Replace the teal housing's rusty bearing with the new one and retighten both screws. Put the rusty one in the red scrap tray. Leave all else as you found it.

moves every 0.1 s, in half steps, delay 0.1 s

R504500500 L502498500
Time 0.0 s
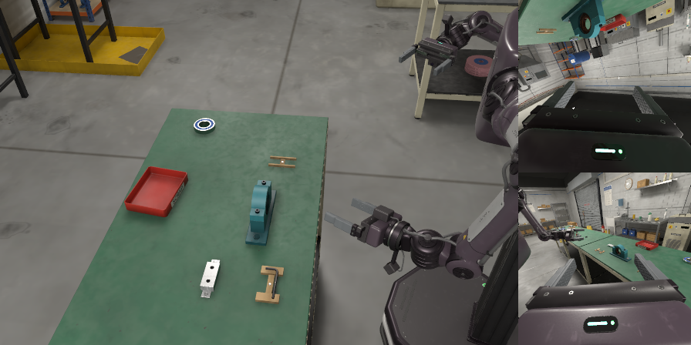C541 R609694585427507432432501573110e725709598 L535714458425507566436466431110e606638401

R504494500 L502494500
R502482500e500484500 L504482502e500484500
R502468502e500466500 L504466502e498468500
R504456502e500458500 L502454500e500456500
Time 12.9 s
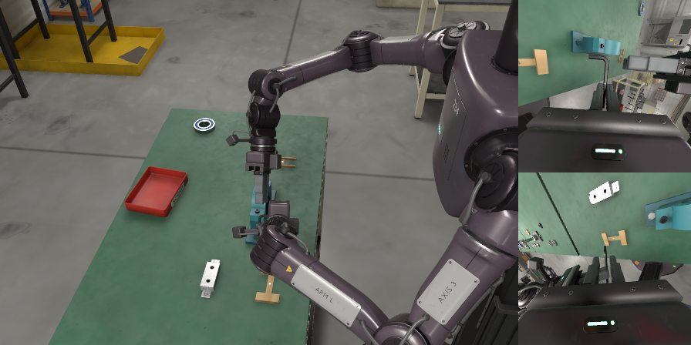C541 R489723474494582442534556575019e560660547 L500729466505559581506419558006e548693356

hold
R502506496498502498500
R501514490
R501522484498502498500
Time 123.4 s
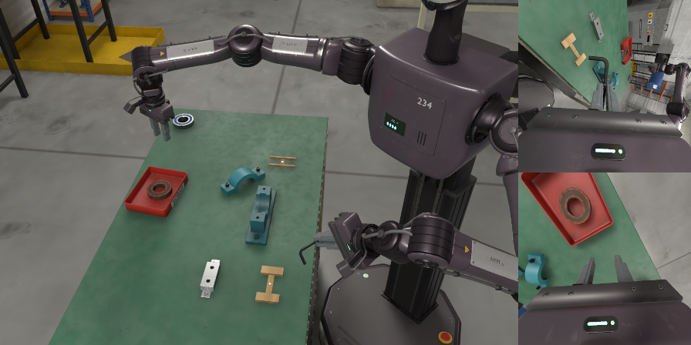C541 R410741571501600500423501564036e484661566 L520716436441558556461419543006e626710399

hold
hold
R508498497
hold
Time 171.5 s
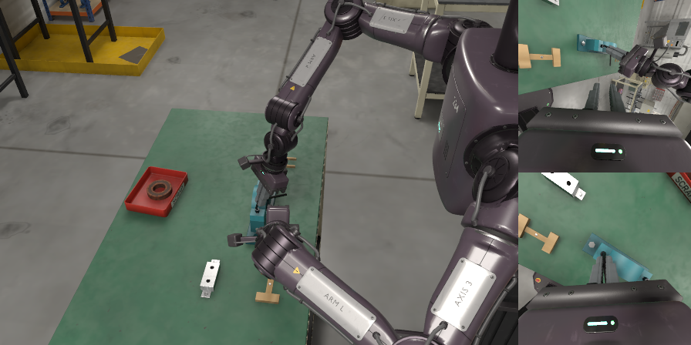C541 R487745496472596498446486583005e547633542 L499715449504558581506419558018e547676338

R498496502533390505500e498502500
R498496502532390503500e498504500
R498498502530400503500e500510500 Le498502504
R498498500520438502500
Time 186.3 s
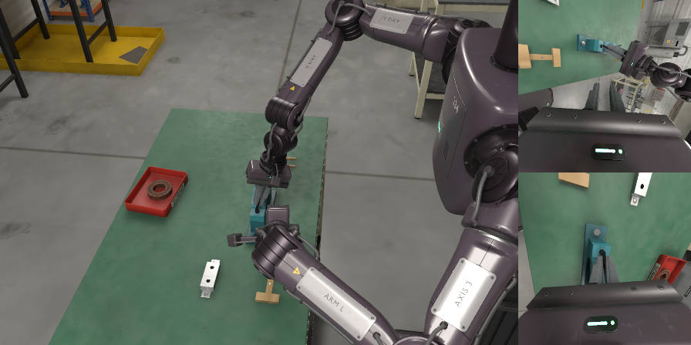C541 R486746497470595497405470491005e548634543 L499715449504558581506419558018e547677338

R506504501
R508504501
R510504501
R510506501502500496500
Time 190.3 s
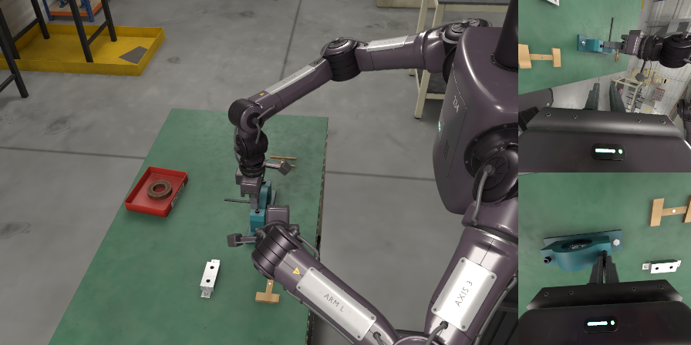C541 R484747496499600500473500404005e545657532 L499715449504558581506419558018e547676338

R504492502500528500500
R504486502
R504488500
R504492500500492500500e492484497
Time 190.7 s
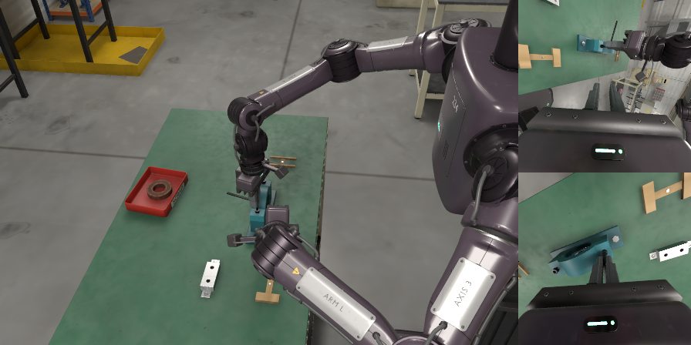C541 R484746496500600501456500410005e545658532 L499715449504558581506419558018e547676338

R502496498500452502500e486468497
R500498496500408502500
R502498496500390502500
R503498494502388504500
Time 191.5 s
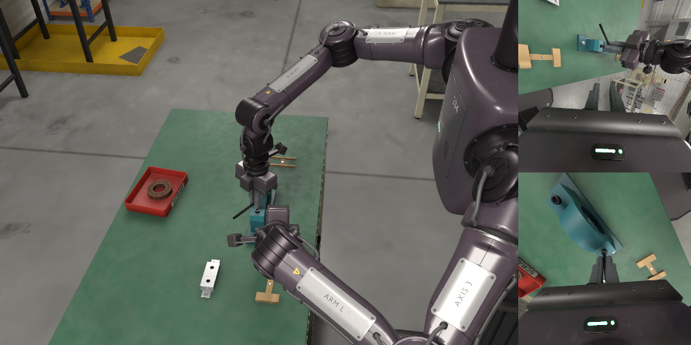C541 R485746494494600500579505438005e543648535 L499715449504558581506419558018e547677338

R508498499509388509500
R508500499511388511500
R508500501513388513500
R510500503517388513500e501468506
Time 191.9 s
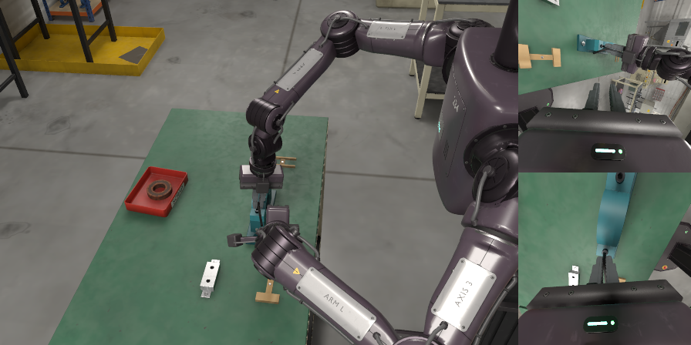C541 R486746493486599499597513521005e544643538 L499715449504558581506419558018e547677338

R510500505519388510500e496466498
R509500505519388510500
R507500505521388512500e505486506 Le496500504
R505500506523390512500e505490508
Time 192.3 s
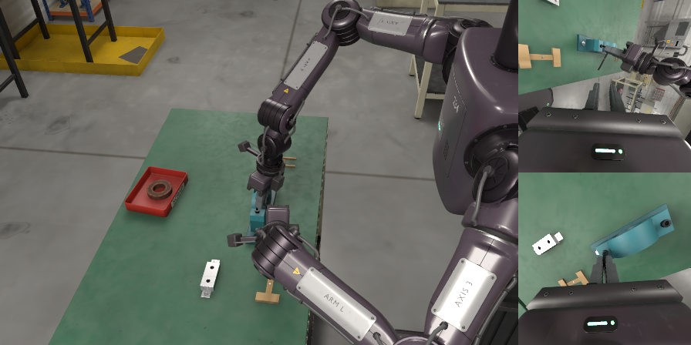C541 R488746494479598498545511589005e545635540 L499715449504558581506419558018e547677338

R503498508525390512500e505494506 Le498502504
R503498508529390509500e500492502
R501498506531390509500e503502506
R498498504531390507500e507508507
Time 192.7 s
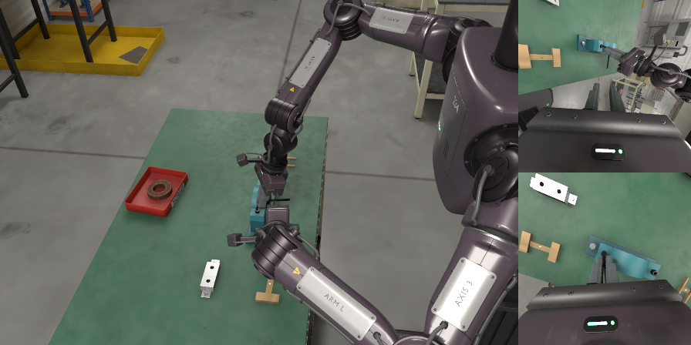C541 R488746496473596498463492592005e546633541 L499715449504558581506419558018e548677338

R498498504531392505500e504508504 Le492494503
R496498504533392505500e500500498
R496498502533390505500e498502498
R498496500530398503500e500506500
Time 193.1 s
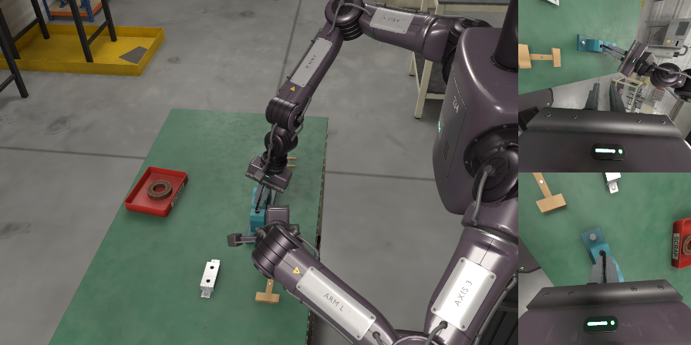C541 R487746497471596497408473530005e547634543 L499715449504558581506419558018e547676338

R500498500520438502500
hold
R502502500
R502504502500500500500
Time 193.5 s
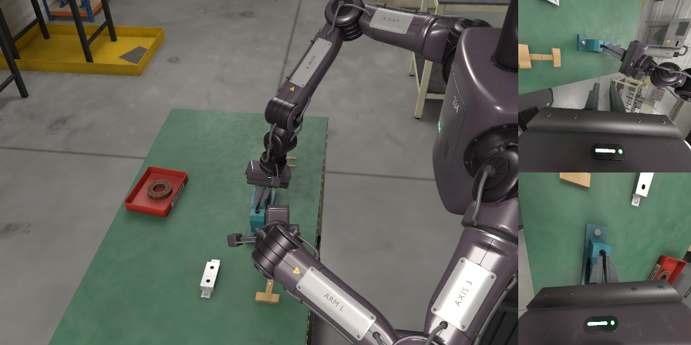C541 R486746497471596497405470490005e547634543 L499715449504558581506419558018e547676338

R506504501
R508504501
R510504501
R510504501500500496500
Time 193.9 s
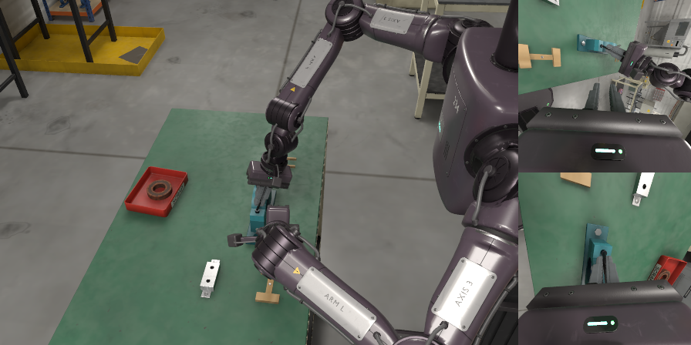C541 R487747497470595497405470490005e547634543 L499715449504558581506419558018e547676338

R506504501502500482500
R502504502505500467500
R500506500505500461500
R500506500505500463500
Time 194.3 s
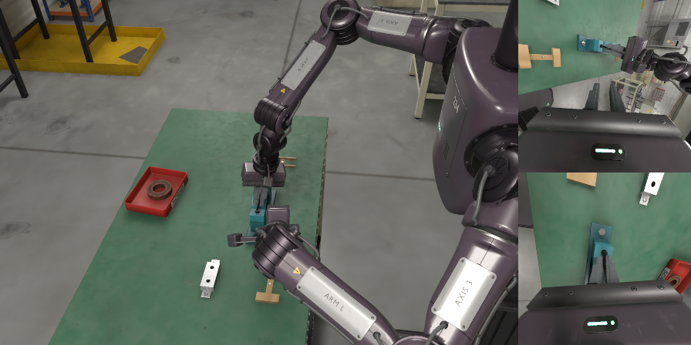C541 R486747497486599499402486489005e544634538 L499715449504558581506419558018e547676338

R500504500502500480500
R502502500501500494500
R504502502
R504502502
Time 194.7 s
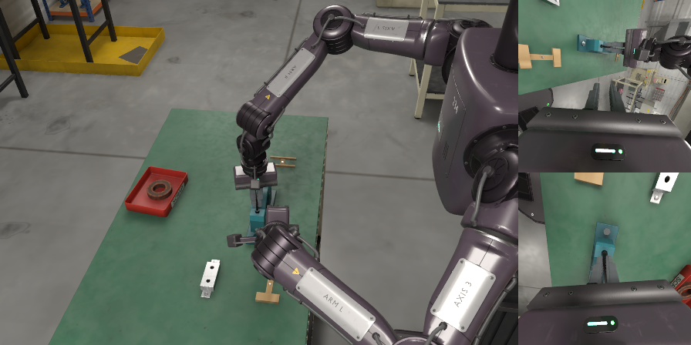C541 R485747497500600501401500489005e539635529 L499715449504558581506419558018e547676338

hold
hold
R506502501500548500500
R510502499498598500500
R510502499498614500500
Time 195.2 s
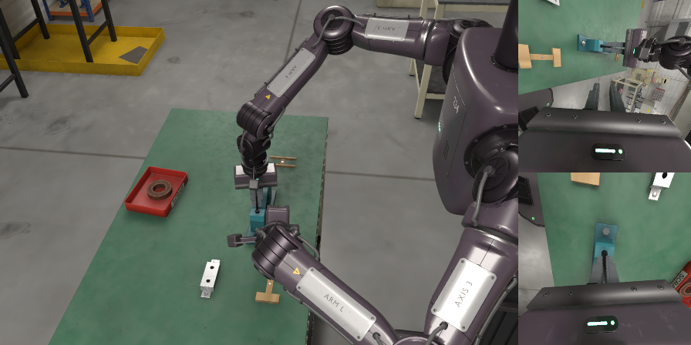C541 R486747497499600501400499504005e539637530 L499715449504558581506418558018e547676338

R510502497498612500500
R508502497498614500500
R508502495500614500500
R506502495500614500500
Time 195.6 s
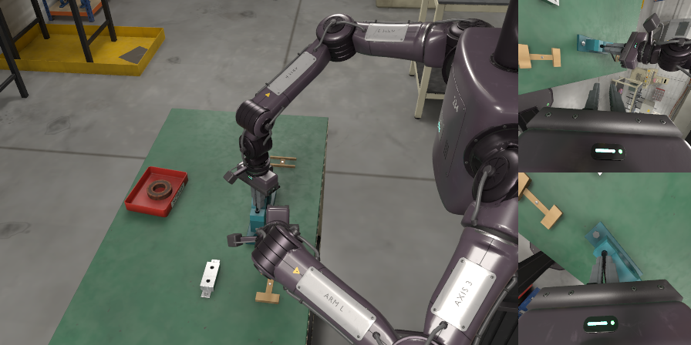C541 R487748496500600500438500579005e542643533 L499715449504558581506419558018e547676338

R506502495498614500500
R504502496498614500500
R504502496500614500500
R502502496500614500500
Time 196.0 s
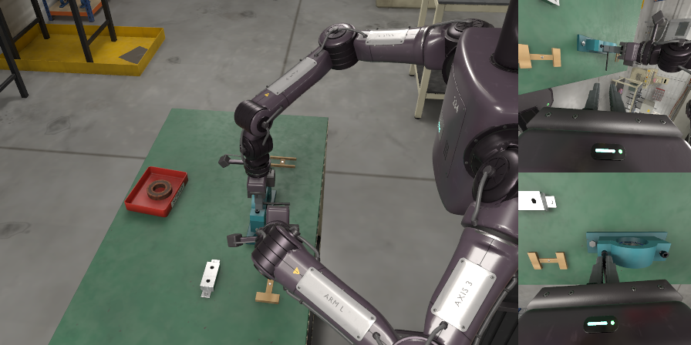C541 R487748495500600500520500598005e543650534 L499715449504558581506419558018e547676338

R500502496500614500500
R500502496498614500500e499520488
R500502498498614500500
R498502498498614500500e495506488
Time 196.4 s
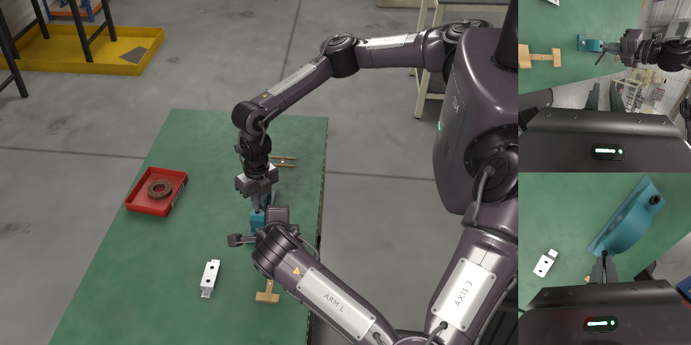C541 R486748494499600500587500549005e544655533 L499715449504558581506419558018e547676338

R498502500500614500500
R498502502500614500500e495504488
R498502502498614500500e493498491
R500502504498614500500e495500492
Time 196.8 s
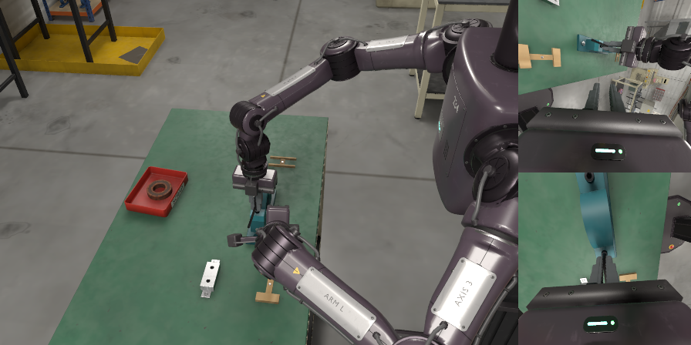C541 R485748494499600500593501465005e544656532 L499715449504558581506419558018e547676338

R500502504500610500500
R502502504500590500500e495502492
R502502504500570500500
R502502504498558500500
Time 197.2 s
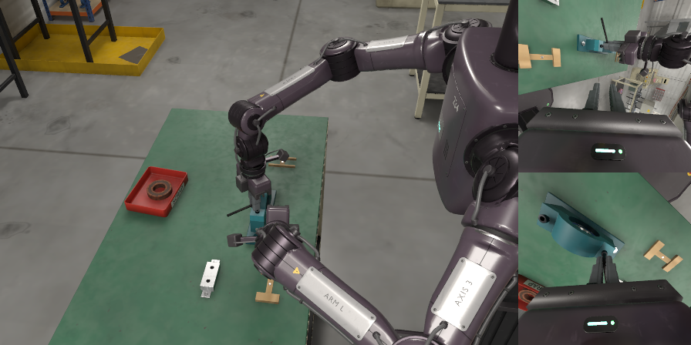C541 R484748494499600501541501409005e544656532 L499715449504558581506419558018e547676338

R502502504498550500500
R504502504500544500500e495498492
R504502502500538500500
R504502502498524498500e493494493
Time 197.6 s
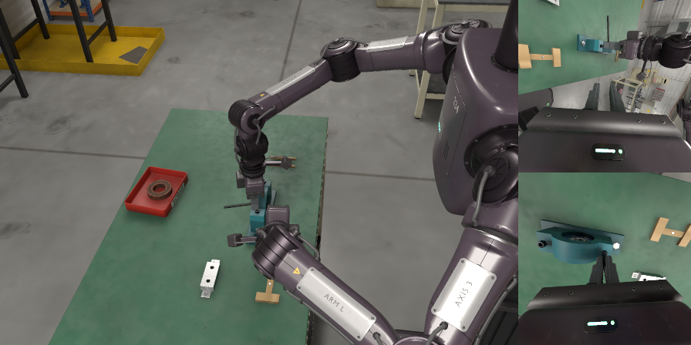C541 R484748495499600501506501400006e544656532 L499715449504558581506419558018e547676338

hold
hold
hold
R504502500498488500500
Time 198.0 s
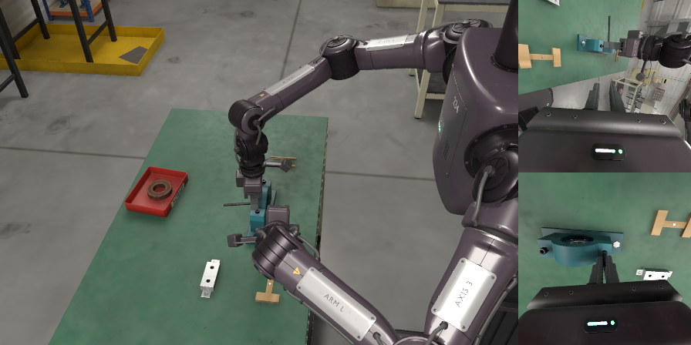C541 R484748495499600501498501400006e544655532 L499715449504558581506419558018e547676338

R504500500500474500500
R504500500500480500500
R504498500
R504492500
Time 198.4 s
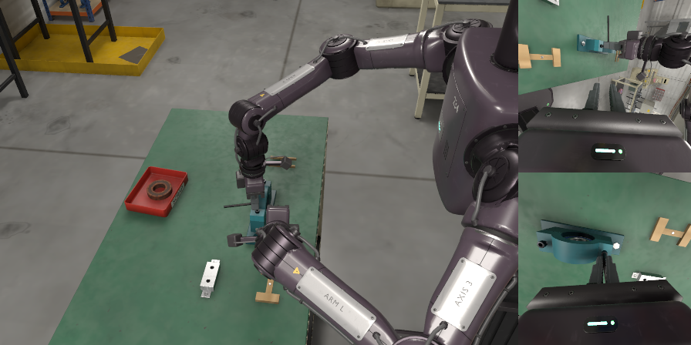C541 R484748495499600501511501401005e544655532 L499715449504558581506419558018e547676338

R504486500
R504476502500496500500
R504468504500486500500
R503468510500466500500e492464505
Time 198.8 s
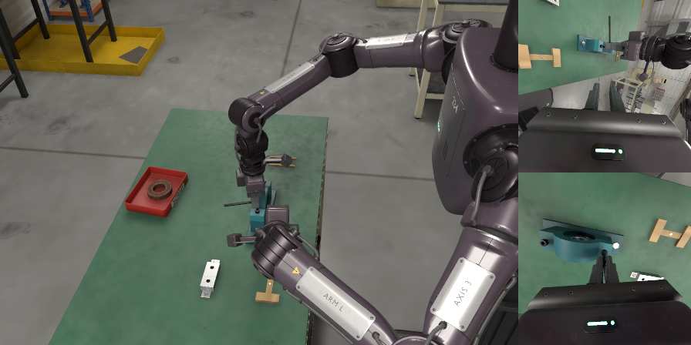C541 R484745495499600501513501401005e544654533 L499715449504558581506419558018e547676338

R505472516500442498500e495460507
R506476522500420500500e499468510
R508480525500406500500e501468512
R508484527500400500500
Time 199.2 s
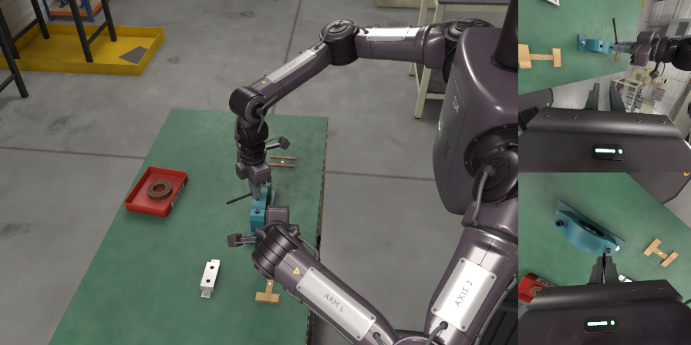C541 R485739498499600500552500415005e544646536 L499715449504558581506419558018e547676338

R508484525500398500500
R510488525502398500500
R508492525502398500500
R508496525500398500500e498474504
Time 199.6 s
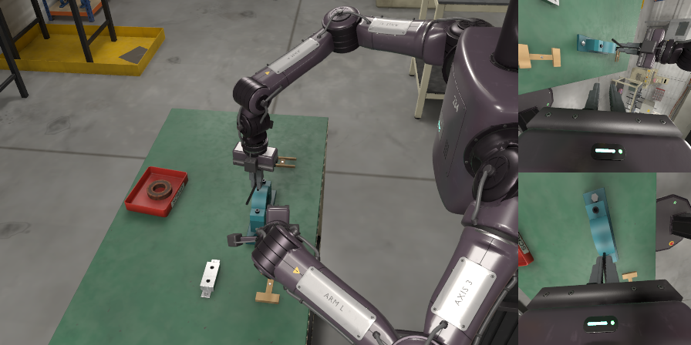C541 R486736504500600500597500476005e545640540 L499715449504558581506419558018e547676338

R508496525500398500500e498472504
R508496525500398500500e500476504
R508498525500398500500e503486506
R508496525500398500500
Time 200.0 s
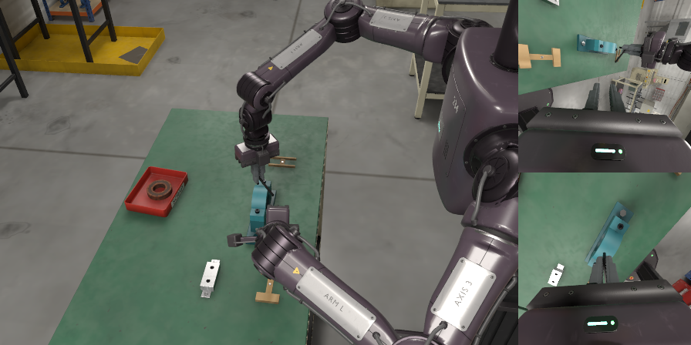C541 R487736509500600500585500552005e546634542 L499715449504558581506419558018e547676338

R508496525500398500500
R508498525500398500500
R510500525502396500500
R508500525500398500500
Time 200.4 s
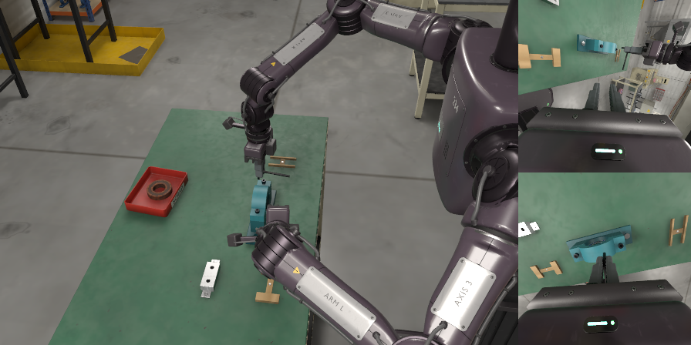C541 R489735515500600500523500597005e548630543 L499715449504558581506419558018e547676338

R506504526500398500500e505496506
R508508525500398500500e507512511
R508512525500400500500e505512508
R508514525500402500500e502508504
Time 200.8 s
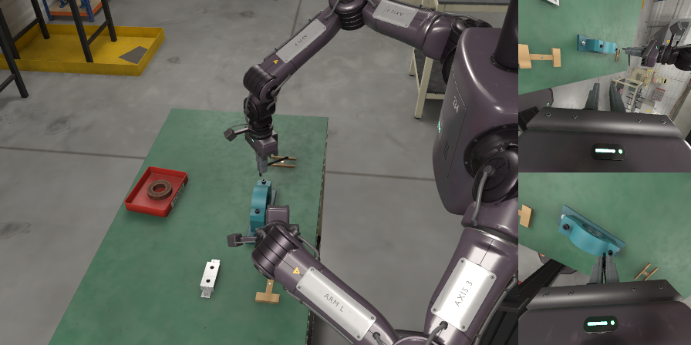C541 R490737521500600500447500585005e550628546 L499715449504558581506419558018e547676338

R508512521500410500500e502508504
R507506513502434500500e500508502
R505504508502456500500e498510500
R502500504500478500500e498508500
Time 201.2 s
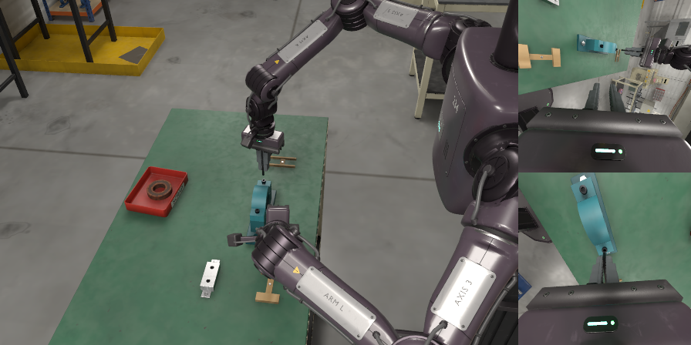C541 R491739526500600500407499536005e551630547 L499715449504558581506419558018e547676338

hold
hold
hold
R500510500503470510500
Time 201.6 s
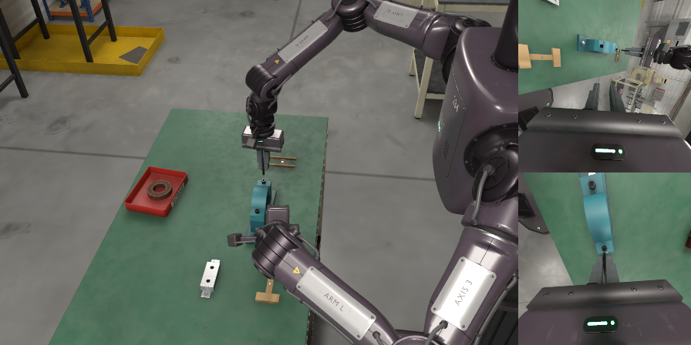C541 R491740526499600500404499526005e552630548 L499715449504558581506419558018e547676338

R500520500504444522500
R502520500502460526500
R504512500501488528500e537518535
R506508499500498526500e539526537
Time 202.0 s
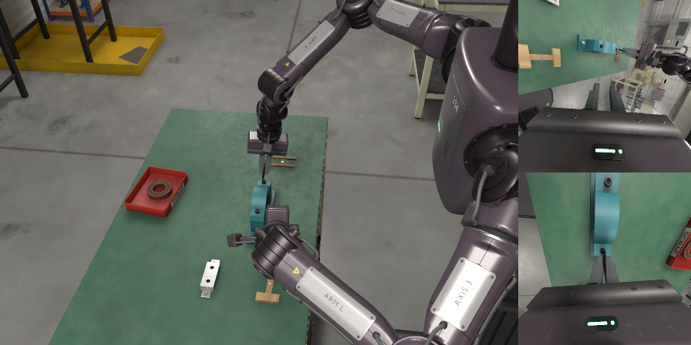C541 R491744526484599500401484499005e556630552 L499715449504558581506419558018e547676338

R506506501500500522500
R504506500499502512500
R502504498
R504504498500500500500
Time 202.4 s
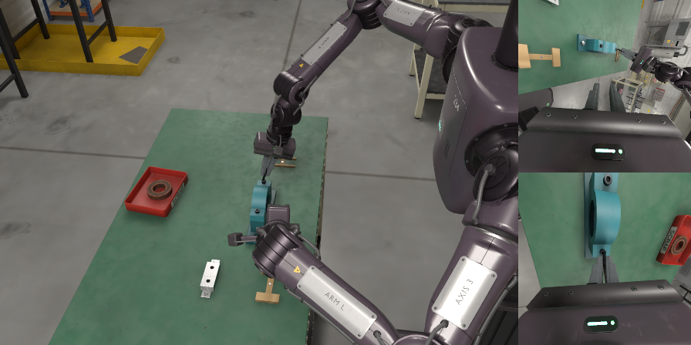C541 R492745526471596500404471500005e563634558 L499715450504558581506419558018e547676338

R508502499
R510504499
R508502501500500498500
R506502499501500484500
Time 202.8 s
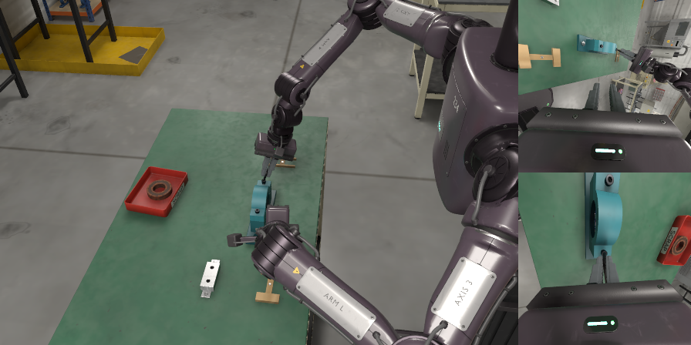C541 R492746526471596500404471499005e564634558 L499715449504558581506419558018e547676338

R502502500501500468500
R498504500502500460500
R498504500501500462500
R500502500500500478500
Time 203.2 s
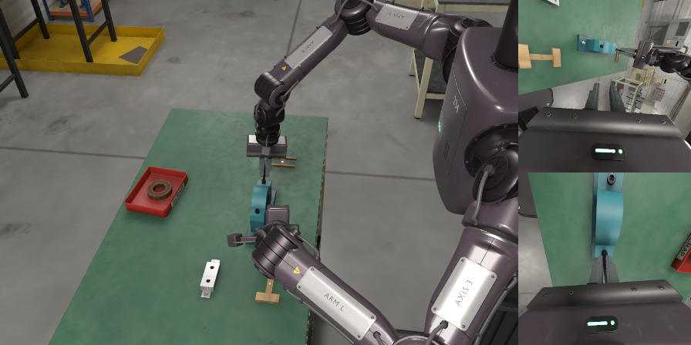C541 R491746526494600500400494499005e554634551 L499715449504558581506419558018e547676338

R502500500
hold
hold
hold
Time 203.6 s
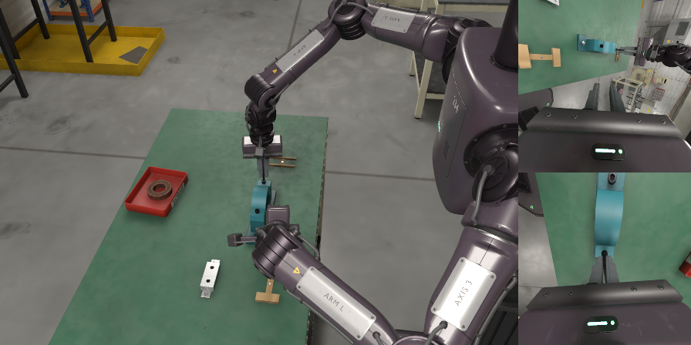C541 R491746526500600500400500499005e550635546 L499715449504558581506419558018e547676338

hold
R506500499502548500500
R508500499500598500500
R508500497500612500500
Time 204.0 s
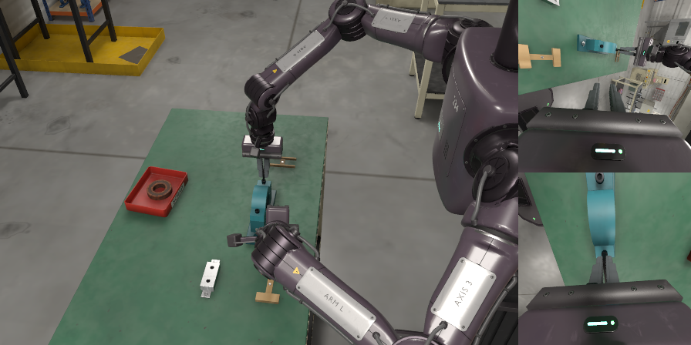C541 R491746526500600501403500525005e550636546 L499715449504558581506419558018e547676338

R508500497500614500500
R506500495500614502500
R506500495500614502500
R503500494500614500500
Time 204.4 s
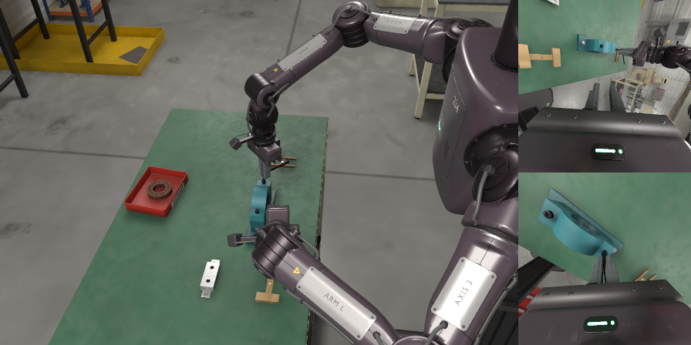C541 R492746525500600500457500590005e553642549 L499715449504558581506419558018e547676338

R503500494500614500500e497520494
R501500494500614500500
R501500494500614500500
R500500496500612502500
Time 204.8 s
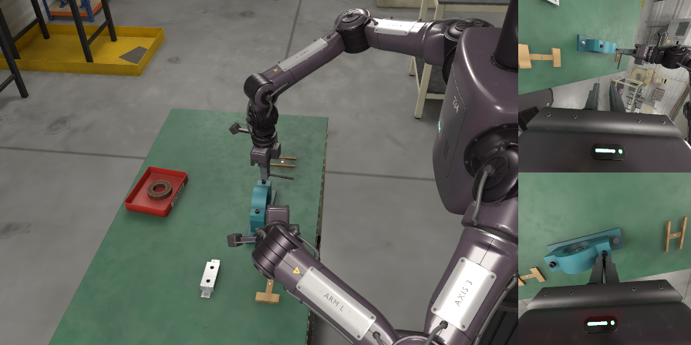C541 R492747524500600500542500591005e554646549 L499715449504558581506419558018e547676338

R500500496500612500500
R498500498500614500500
R498500498502614500500
R498500500500614500500
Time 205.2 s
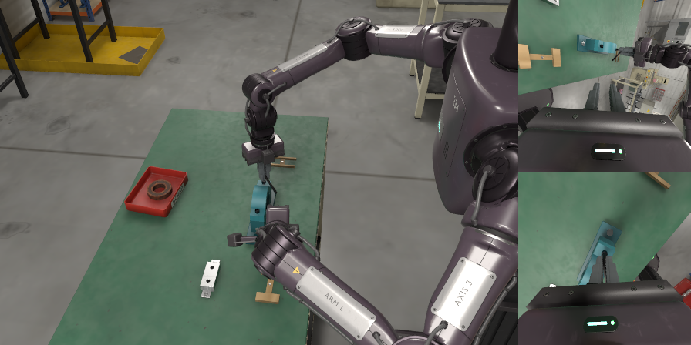C541 R491747523500600500597500526005e556651549 L499715449504558581506419558018e547676338

R498500500500612500500e497514490
R498500502500612500500
R498500502500614500500e493504491
R498500504500614500500
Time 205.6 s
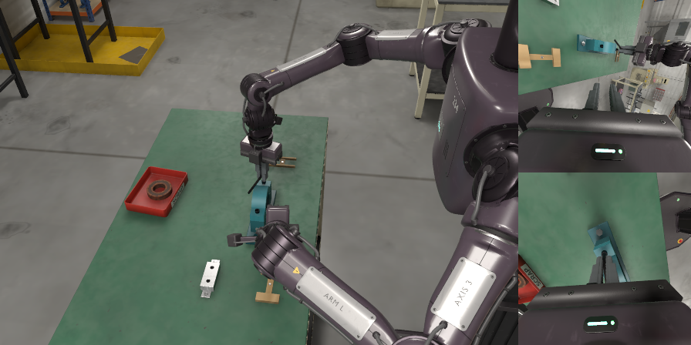C541 R490747523500600500582500443005e556655547 L499715449504558581506419558018e547676338

R500500504500612500500e493502493
R501500506500612500500
R503500506500614500500e495504494
R505500506502614500500e493498495
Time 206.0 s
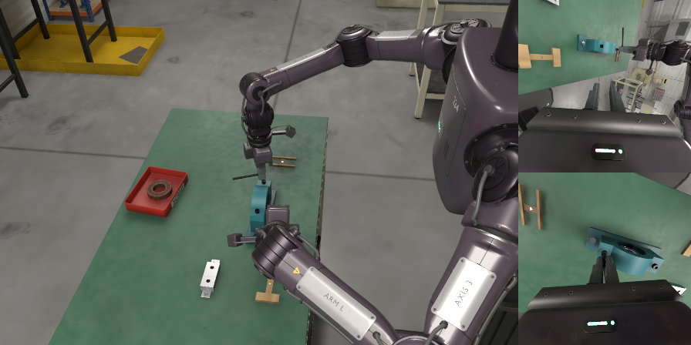C541 R489747525500600500509500400005e556656547 L499715449504558581506419558018e547676338

R505500506502608500500
R504498504500584500500
R504496502500556500500
R504492502500528500500
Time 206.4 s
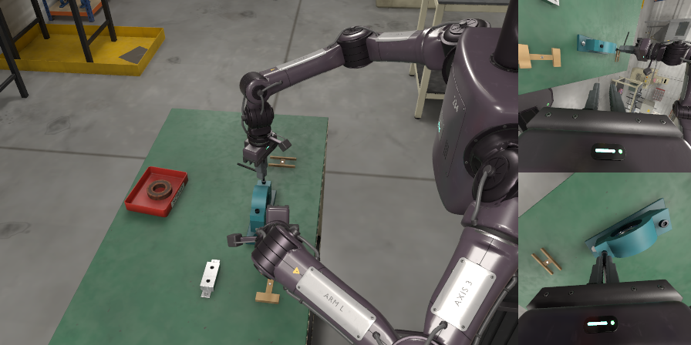C541 R489747526500600500441501419005e556657547 L499715449504558581506419558018e547676338

R504486500
R504486500
R502492500500492502500
R500496496500452502500e488474499
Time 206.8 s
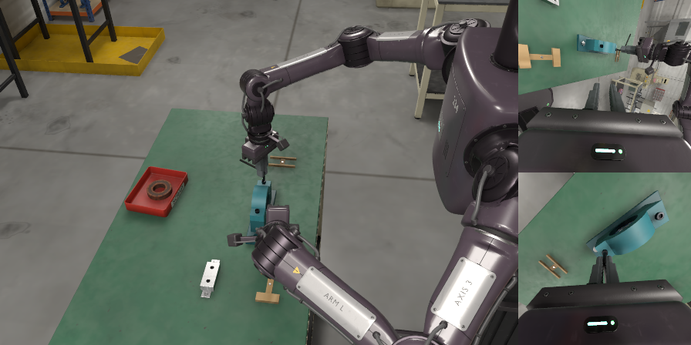C541 R490745526500600500436501423005e557657548 L499715449504558581506419558018e547676338

R499498494500408502500
R499496494502390502500
R501498494502388504500e494480501
R503498494505386506500
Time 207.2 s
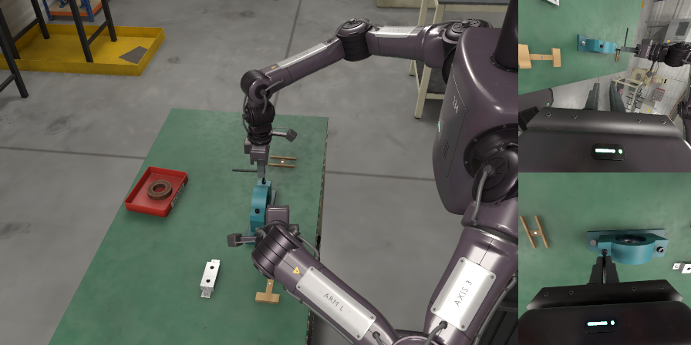C541 R489745525499600501499501400005e556652549 L499715449504558581506419558018e547676338

R505498493507386505500
R508498495507388505500
R508498495509388507500
R508498495511386507500
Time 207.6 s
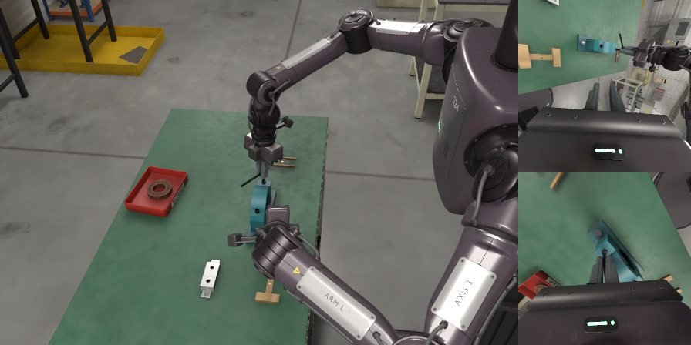C541 R490745524493600502576506435005e557648551 L499715449504558581506419558018e547676338

R508500497513386507500
R508500499515388509500
R510500501517388509500e509476511
R510498501521388506500e503474506
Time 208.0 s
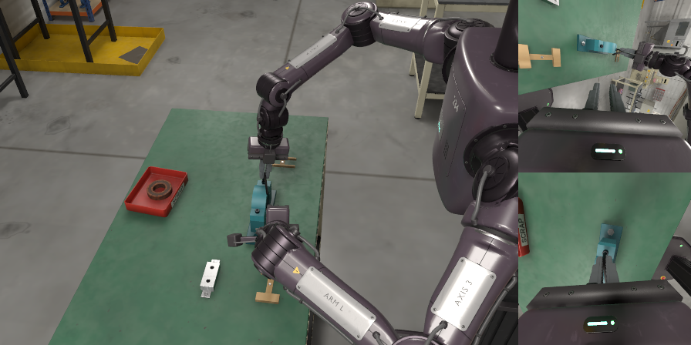C541 R491745523485599503597514517005e560644554 L499715449504558581506419558018e547676338

R508498501523388506500e502478504
R506500503523388506500e502480504
R506500503525388506500
R504500504528390503500
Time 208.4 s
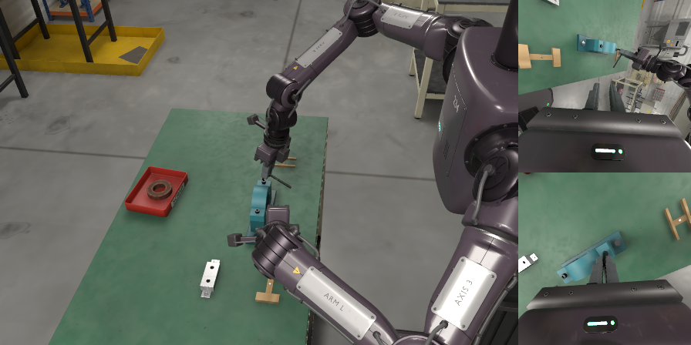C541 R492745524478597504548508587005e561638556 L499716449504558581506419558018e547676338

R503498506530390503500
R503498506530390501500e498486500
R503498506530392499500e498490500
R500498504532392497500e502502500
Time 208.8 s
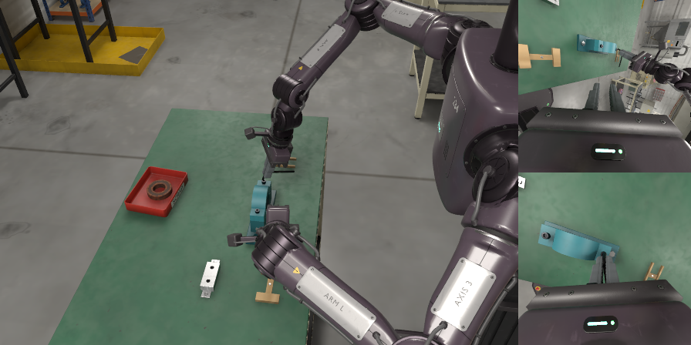C541 R493746525473596505466486593005e562634557 L499715449504558581506419558018e547676338

R498496504532392497500e502510502 Le496500504
R498498504534390495500e498506500
R496496502530398495500e498506498
R500498500518438496500
